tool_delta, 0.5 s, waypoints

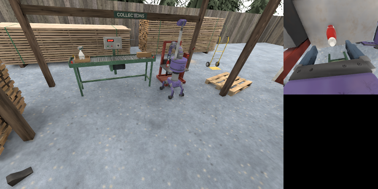R 808 1044 3248, 0 100 -2, 35 -2 -93, 93. Base. Camera 1291, 3 58 81, 100 -6 0

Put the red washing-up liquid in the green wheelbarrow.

R495501553501500500486 B500500500
